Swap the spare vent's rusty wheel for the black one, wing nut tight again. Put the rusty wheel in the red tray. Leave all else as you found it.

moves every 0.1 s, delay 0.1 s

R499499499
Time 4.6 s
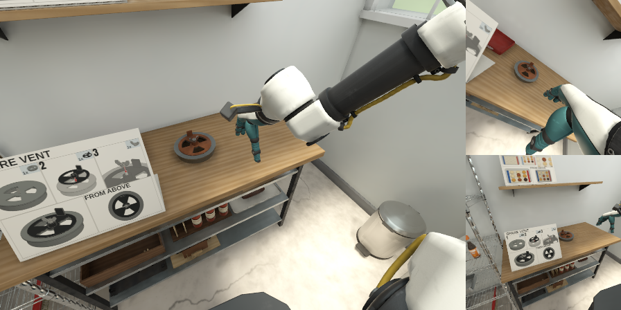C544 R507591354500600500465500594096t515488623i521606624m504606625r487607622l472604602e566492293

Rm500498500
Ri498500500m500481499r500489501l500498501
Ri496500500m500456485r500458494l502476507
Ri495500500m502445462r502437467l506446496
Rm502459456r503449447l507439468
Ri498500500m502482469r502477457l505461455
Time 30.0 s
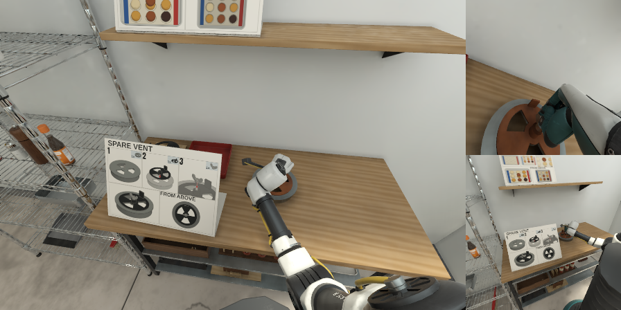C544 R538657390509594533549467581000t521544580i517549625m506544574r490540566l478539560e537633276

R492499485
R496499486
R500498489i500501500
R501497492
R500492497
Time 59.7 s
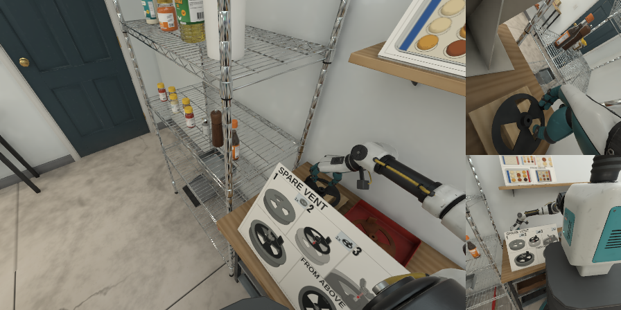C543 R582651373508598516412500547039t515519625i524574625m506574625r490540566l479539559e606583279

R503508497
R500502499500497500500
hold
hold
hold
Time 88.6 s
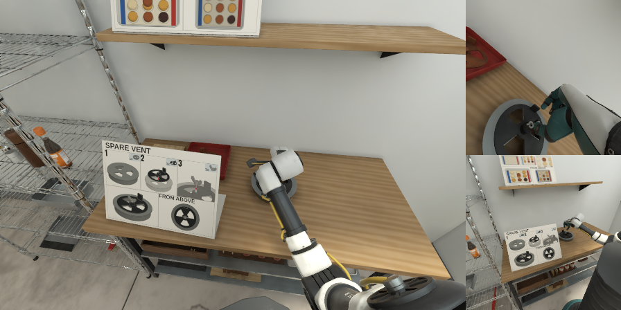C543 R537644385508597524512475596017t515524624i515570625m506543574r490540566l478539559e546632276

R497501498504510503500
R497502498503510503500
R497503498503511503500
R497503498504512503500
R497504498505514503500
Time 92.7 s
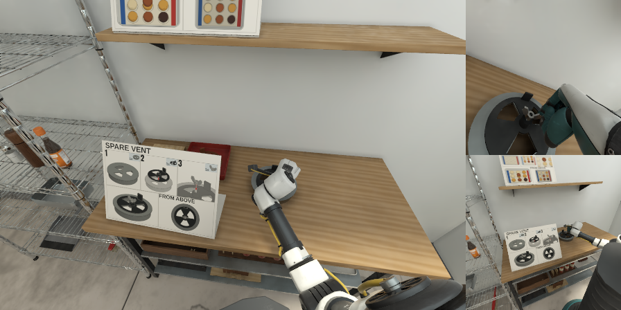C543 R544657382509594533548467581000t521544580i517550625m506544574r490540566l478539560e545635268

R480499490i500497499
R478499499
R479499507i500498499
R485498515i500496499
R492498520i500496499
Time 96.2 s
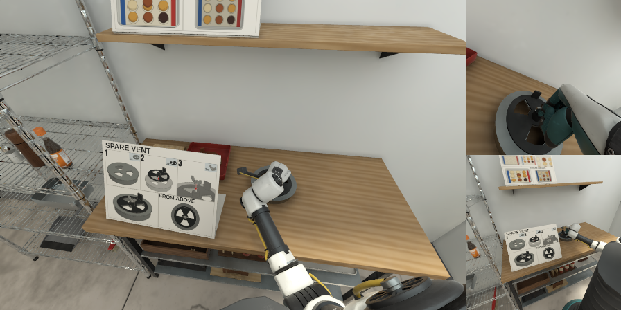C543 R535657384509594533548467581000t521544580i517549625m506544574r490540566l478539560e536635271

R507499520i500497499
R515499515
R519498506i499500500
R520498497i499503501
R517498487i499504501
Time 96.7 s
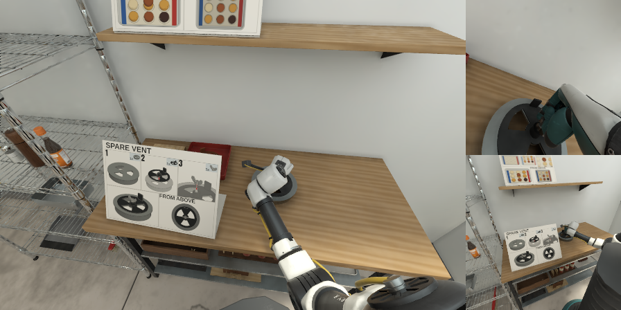C544 R542658389508594533548467581000t521544580i518544623m506544574r490540566l478539560e542633275

R512498481i499505502
R503499478
R495499478i499502501
R486499483i500499500
R480499490i500497499
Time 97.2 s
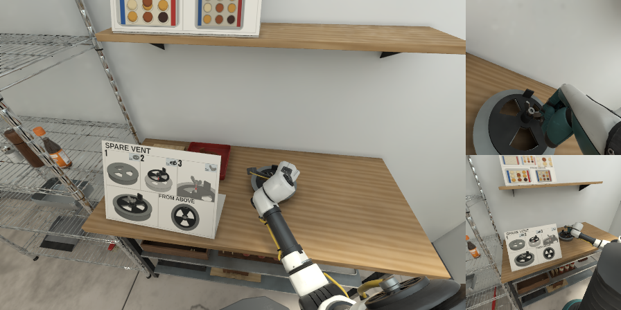C543 R543658380509594533548467581000t521544580i516552626m507544574r490540566l478539560e544635267

R478499499
R479499508
R486499515
R492498520i500497499
R501498520i500498499
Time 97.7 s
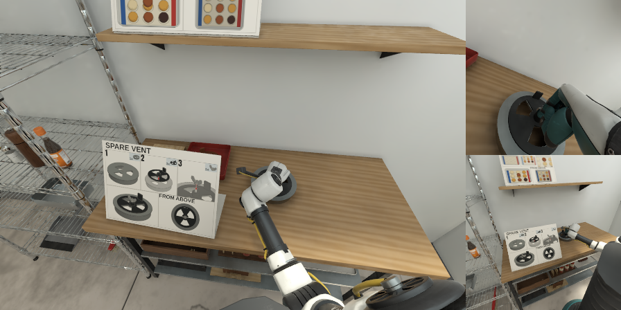C543 R535658385509594533548467581000t521544580i517547624m506544574r490540566l478539560e536634271

R507498517
R511498511
R511498506
R509499502
R507498499i499505502
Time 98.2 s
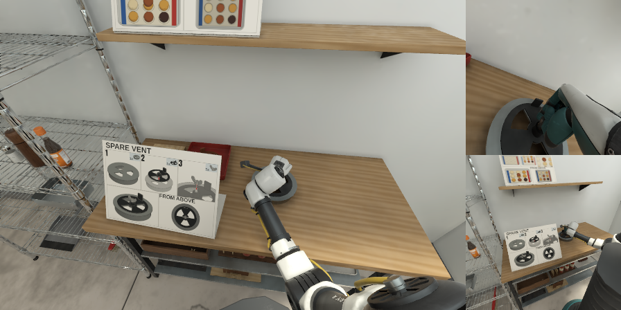C543 R540658390508594533548467581000t521544580i518543622m506544574r490540566l478539560e539633276

R503493498
R499485498i499503501
R497475499
R496469499i500501500
R497477499
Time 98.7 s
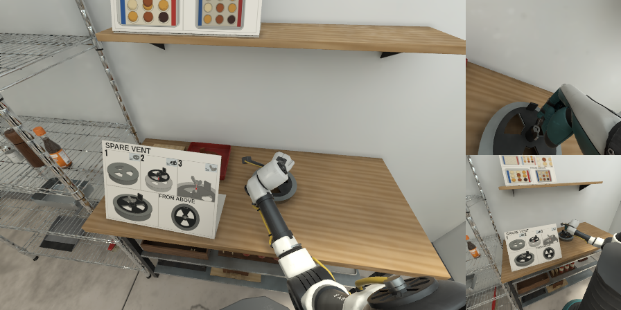C543 R540650390509594533548467581000t521544580i517547624m507544574r490540566l478539560e539632277

R498489499i500501501
hold
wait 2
Rt500501501i499502500
Rt500500513i498515503
Rt497485536i497530504
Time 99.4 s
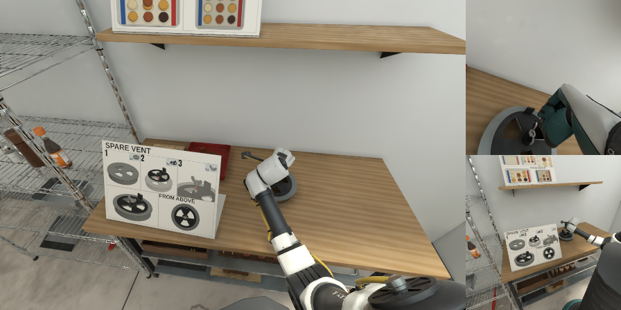C543 R539648390509594533548467581000t521544581i517548625m506544574r490540566l478539560e539632278

Rt493457542i496550500l501500500
Rt495446527i499541498
Ri501532495
Rt500482499
Rt501495499
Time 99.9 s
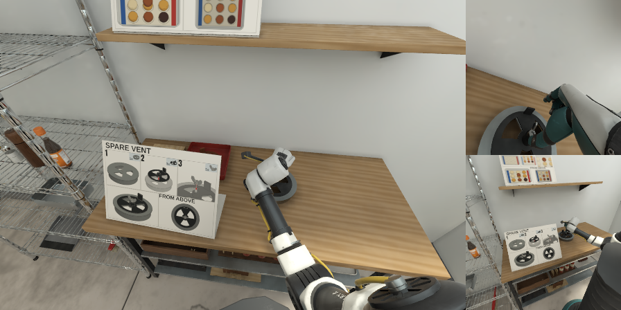C543 R539648390509594533548467581064t515492624i515600626m507544574r490540566l478539560e539632278

Rt500497500
hold
R500498499499498501500t500514501i500489502
R501499498496492502500t500514502
R501500497494487503500t500513501i499487501
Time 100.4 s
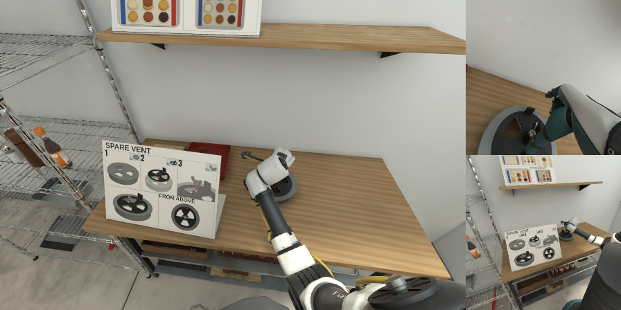C543 R540648390507594532546468583062t515494624i515599625m507544574r490540566l478539560e541632278

R501501496493484503500i500489500
R501501496492484503500t500503498i500490499
R501500496492485503500t500509500i500490500
R500500496493485504500t500512500i500489500
R499500497493486504500t500511500i500488500
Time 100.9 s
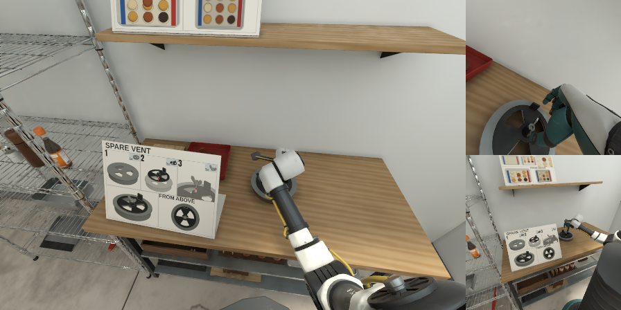C543 R540649388495598520524482595039t515508625i515582625m507544574r490540566l478539560e553629279

R500501497493486503500t500510500i500489500
R500500498494487503500t500509500i500494500
R500501497494488503500t500498500i500498500
R500502498494488503500t500503499i500493499m500500499r500501499l501501499
R500505498495488503500t500500499i500498500m500500501r500501500l501500500
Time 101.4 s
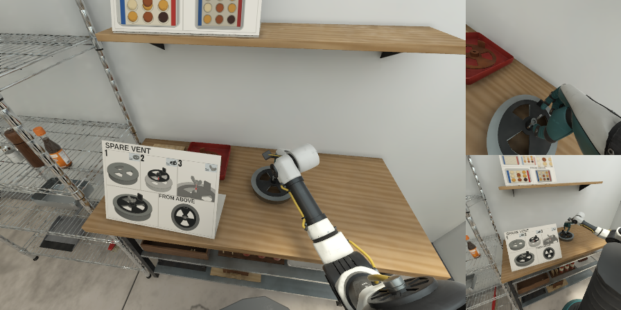C543 R539651386486599506501494600023t515519625i515570626m507544574r490540566l478539560e562625283

R500509498495490502500t500507499i500495499m499500500r500500499l500500499
R500512498496493501500t500502500i500502500m500500501r500500501l500500501
R499513498498496501500t500499501
R499511499t500502500i500498500m500500499r500500499l501500500
Rt501507499i501492498m500500497r500500497l501500497
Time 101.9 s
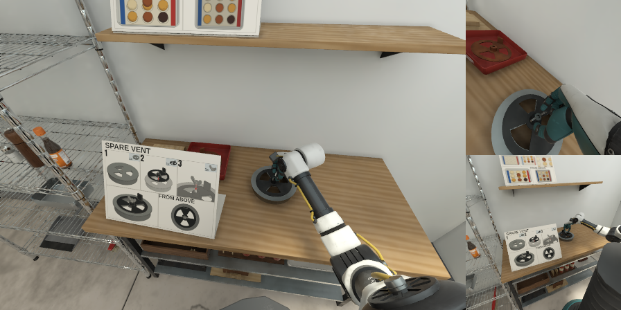C544 R540656385483599498488500599018t515522624i515568625m507543574r490540566l479539560e564624284

Rt500503500i500502500m499500500r500500501l501500500
Rm500500501r500500501l500500501
Ri499502501m500500502
Rt500504499i500494499m500500499r500500499l500500499
Rt500502500i499500500m500500501r500500501l501500500
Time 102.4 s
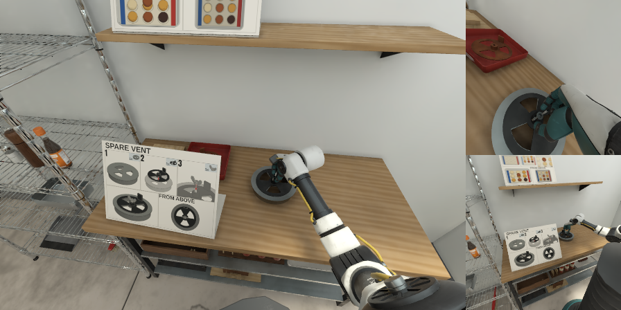C543 R540657385483598498488500599014t515525624i515567625m506543574r490540566l479539560e564624284

Rt500507499i500497499m500500499r500500499l500500499
R500498499500503500500t500499501i500503501m500500501r500500501l500500501
R500498498500510500500
R499499498500516500500
R498499498500518500500
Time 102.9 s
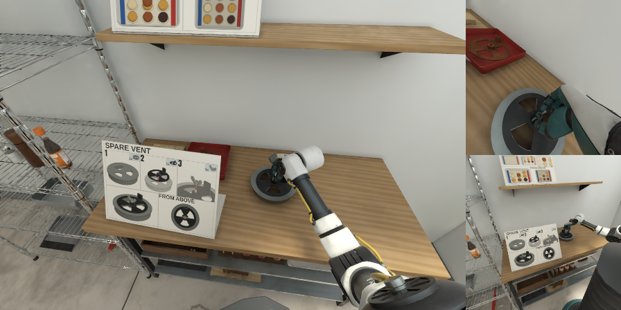C543 R540657385482598499497500600012t515528624i516566625m506543574r490540566l479539560e562625283

R499499498500518500500
R499498499500519499500
R499499499500519499500i499500500
R499499498500518499500
R500499498500518500500
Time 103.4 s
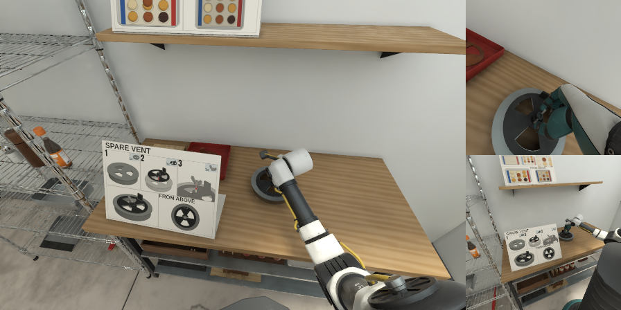C543 R540657385483598505529500596013t514526625i516567626m506543574r490540566l479539560e553628282

R500499498500518500500
R500499498500517500500i499499499
R500499498500516499500
R500499498500515499500t503501499
R500498498500514499500t504501500
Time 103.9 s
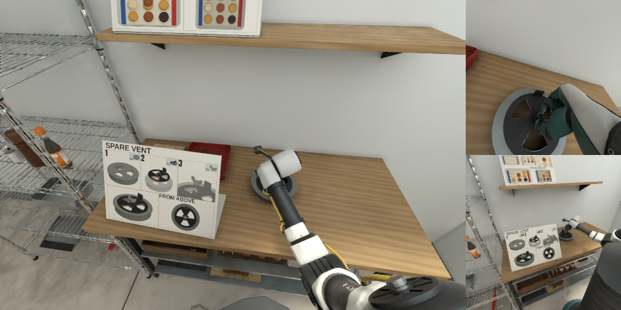C544 R540658385485598510556500583014t513526625i516567625m506543574r490540566l479539560e545630282

R500498498500514500500t505502500i498499500
R500498498500513500500t504504500i499498500l500500499
R500498498500511500500t504508499i500494499m500500498r500500498l500500498
R500498498500510499500t504510498i501492498m500500497r500500497l501500497
R501498497500510499500t504507499i500494499m500500497r500500497
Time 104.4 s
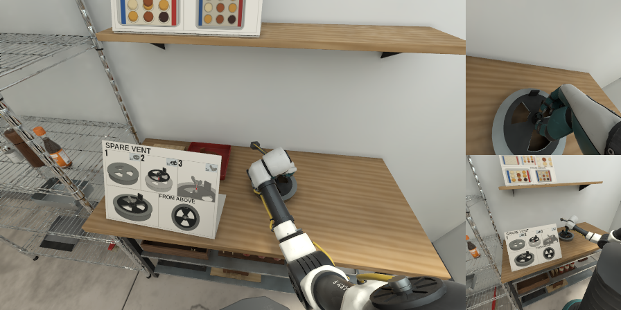C544 R540657385488598512572500570013t511527624i516566625m506543573r490540565l478539559e539629284

R501498497500511500500t504505499i499496499m500500497r500500497l501501497
R500498498500510500500t505503499i499498499m500500497r500500497
R500498498500510500500t505502500r500501498
R500498497500508500500i498498499r500501500
R500498497500505500500t506504500i498496499m500500501l500500501
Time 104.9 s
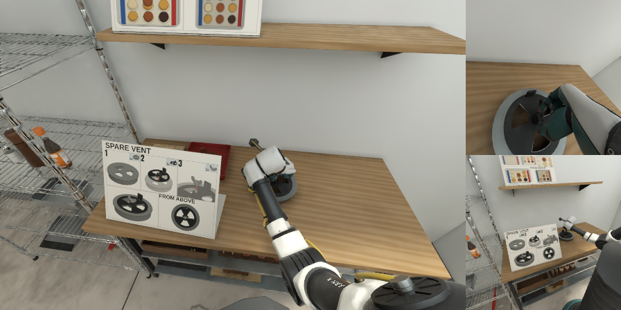C544 R540658385490598514582500557012t509527624i517566625m506543569r490540561l479540555e536628286

Rt507506500i499494499m500500499r500501499l499500500
Rl500500499
Rt507505500i499496499m500501498r500501498
Rt507504500
R500498498500495500500t507502500i499498499m500500501r500500501l500500501
R500496499500488500500t507498500i498502500m500499504r500498503l500499502
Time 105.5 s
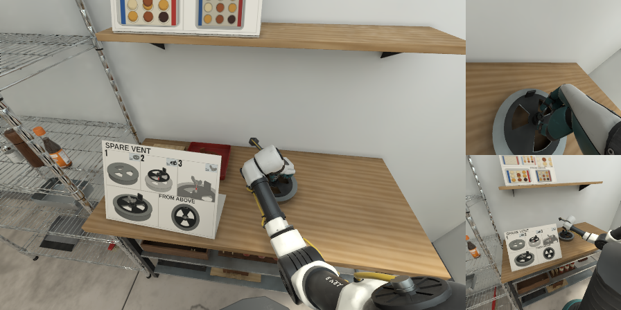C544 R540657385490598514583500556012t508528624i517566625m506544567r490542560l479540554e536629286

R500487499500485500500t507484500i499515500m500500506r500498504l500499504
R500476499500487500500t505470500i499529500m500500505r500498503l500499504
R499462497501493500500t504460498i500540497m500500502r500500502l500500502
R499453494t502473498i500524498m500500502r500500502l500500501
R499452489500499500500t501487498i500510497m500500501
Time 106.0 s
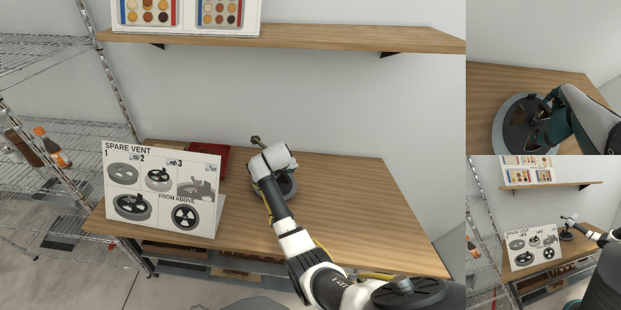C543 R540647385488598513571500571065t515493624i515603625m506544573r491540564l478539559e540628287

R499458486t500499500
R499467484
R499474485
R499485490
R499493495i500504499
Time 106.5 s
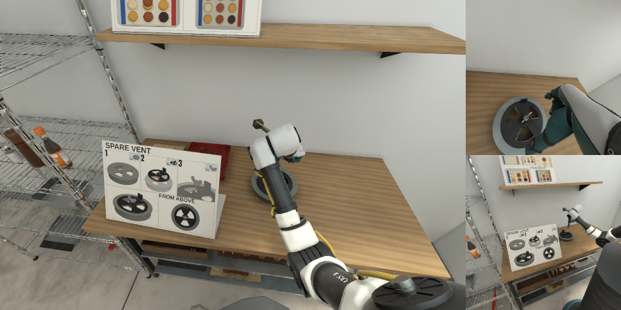C543 R540630378488598512570500571070t516488623i515602625m506544574r491540566l478539559e541627289

hold
hold
hold
hold
hold
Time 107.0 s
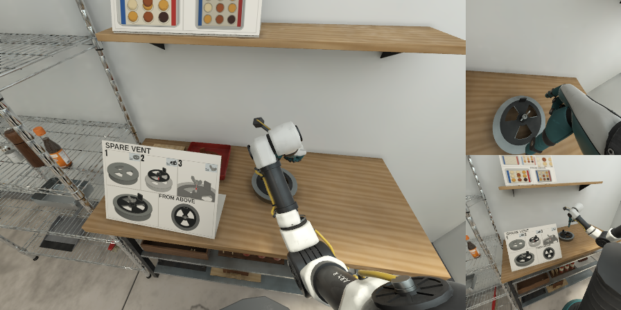C543 R540629378488599512570500571072t516488623i515606624m506544574r491540566l478539559e541627289

hold
hold
hold
hold
hold
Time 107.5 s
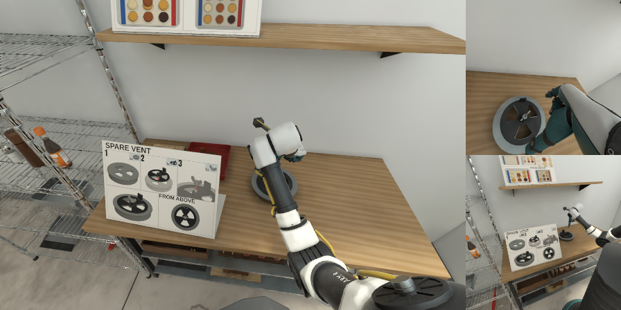C543 R540629378488599512570500571072t516488623i515606624m506544574r491540566l478539559e541627289

done
